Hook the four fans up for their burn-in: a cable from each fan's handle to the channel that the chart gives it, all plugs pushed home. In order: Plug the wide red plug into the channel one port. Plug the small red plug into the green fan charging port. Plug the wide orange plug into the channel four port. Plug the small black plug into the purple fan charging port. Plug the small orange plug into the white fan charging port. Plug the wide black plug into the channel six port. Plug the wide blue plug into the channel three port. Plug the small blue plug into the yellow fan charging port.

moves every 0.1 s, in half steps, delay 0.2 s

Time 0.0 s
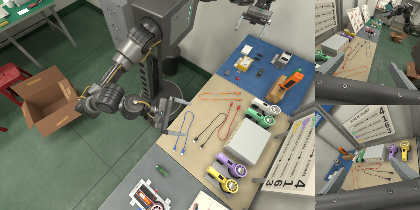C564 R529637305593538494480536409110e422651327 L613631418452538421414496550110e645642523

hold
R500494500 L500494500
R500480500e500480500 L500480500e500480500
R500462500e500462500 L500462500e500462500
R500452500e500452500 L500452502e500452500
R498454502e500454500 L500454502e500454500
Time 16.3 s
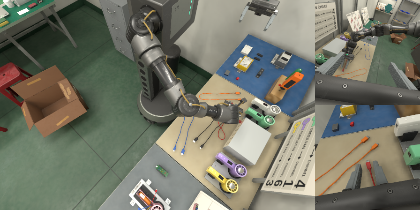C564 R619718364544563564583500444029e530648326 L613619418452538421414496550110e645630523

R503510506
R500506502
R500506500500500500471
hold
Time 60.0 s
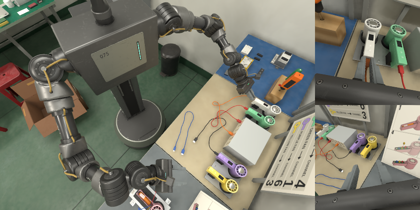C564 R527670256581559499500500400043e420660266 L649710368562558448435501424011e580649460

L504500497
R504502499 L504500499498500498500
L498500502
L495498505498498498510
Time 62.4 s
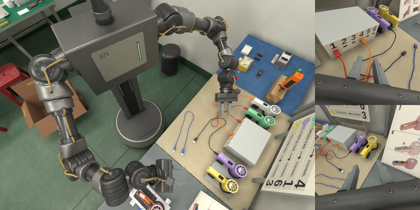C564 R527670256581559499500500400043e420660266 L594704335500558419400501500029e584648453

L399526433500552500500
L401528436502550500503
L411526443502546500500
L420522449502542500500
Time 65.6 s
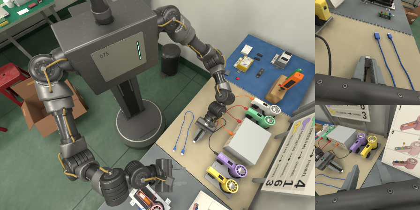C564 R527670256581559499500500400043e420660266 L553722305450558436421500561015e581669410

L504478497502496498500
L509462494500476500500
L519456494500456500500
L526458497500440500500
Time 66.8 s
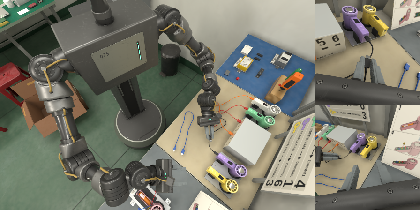C564 R528670256581559499500500400043e420660266 L573709304518559421403500477015e572677424

R498500498 L546508498500442500500
L537512493500448498500e492510432
L533516492502450498500e515490414
L531516490502462498500
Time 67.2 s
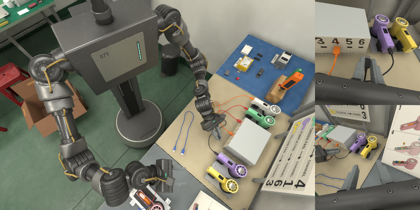C564 R527670256581559499500500400043e420660265 L584709304548559435420499440015e563685418

L524512488502480498500
R502500502 L516508489
R500500502 L507502495
L502500498500500500500
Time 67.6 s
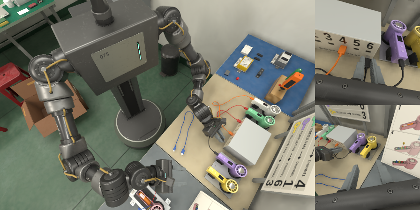C564 R527670255581559499500500400043e420660265 L590712302561559448435500424015e565684405

R498500500
hold
L500498500
hold
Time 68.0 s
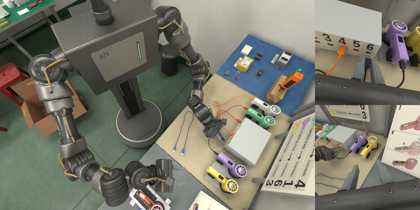C564 R527670256581559499500500400043e420660266 L590713302562559448435500424015e564684404

L502498500
L506498497
L507500493
L509500492
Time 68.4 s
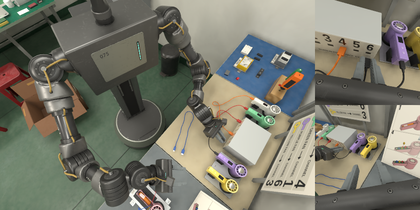C564 R527670256581559499500500400043e420660265 L591712302562559448435500424015e564684404

L509498492
L509498492
L509500492
L512500490
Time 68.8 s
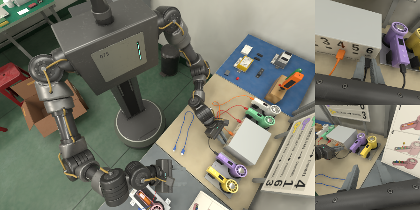C564 R527670256581559499500500400043e420660265 L592712300561559448435500424015e564684404

L514500487
L516500487
L518500485
L502502498500500500500
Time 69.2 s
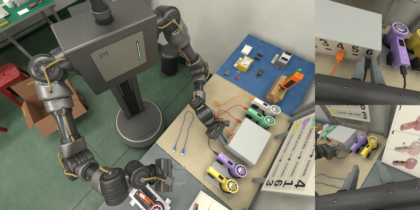C564 R527670256581559499500499400043e420660266 L593712300561560448435500424015e563684403

L496500503500500498500
hold
hold
hold
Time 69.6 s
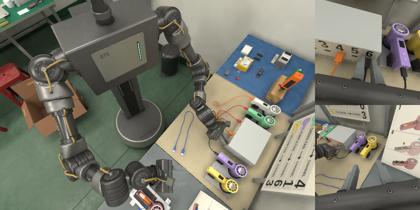C564 R528671255581559499500500400043e420660265 L594712299562559448435501424015e564684403

hold
L496500503498500500500
L496500503498500500510
L498500502500500500508
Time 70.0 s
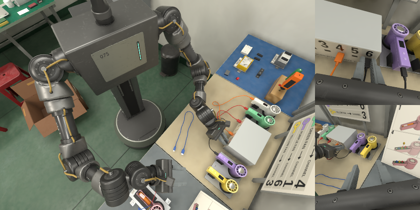C564 R527670256581559499500500400043e420660265 L594712299562559448435501424015e564684403

hold
hold
L498498500
L494490503
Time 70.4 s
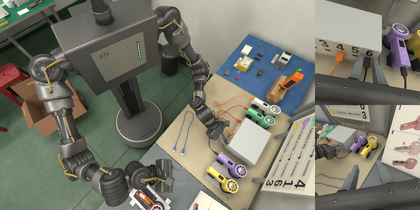C564 R527670256581559499500500400043e420660265 L594712300562559448435500424023e564684403

L485480509500502500500
L468468512500510500500
L447464510500520500503
L429472499500538500500
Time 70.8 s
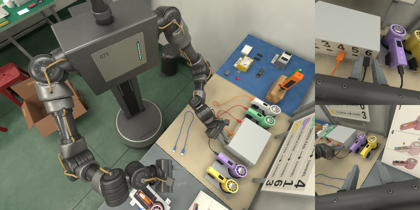C564 R527670256581559499500500400043e420660266 L591710301561559447434500424023e565683403

L416484487500552500504
L416494485500558500500
L418498484498560500500
L418508486498562500500
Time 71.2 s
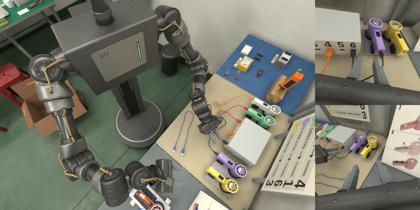C564 R527670256581559499500500400043e420660265 L577705299545559433416501445027e563685411

L412514487500564502504
L409520490502564502500
L403524489502564502500e523484484
L401530491500562502500
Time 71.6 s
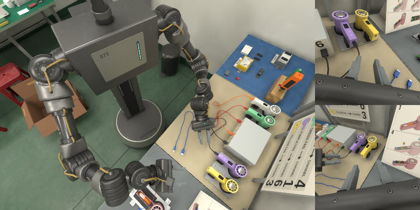C564 R527670256581559499500500400043e420660265 L561706296514558420401501484031e564684416

L403532491500560502500
L426528493500546502500
L450518495500532502503
L473510499500518502500
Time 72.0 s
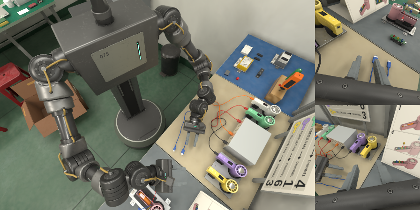C564 R527670256581559499500500400043e420660265 L541711294480558421403501525031e567682412

L488504500
hold
hold
hold
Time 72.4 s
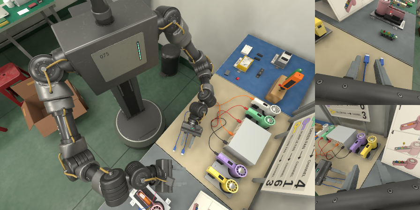C564 R527670256581559499500500400043e420660265 L537713294471558424406500535034e568681408

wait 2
L497506494
L494514487
L490526477
L489532472
L490532475
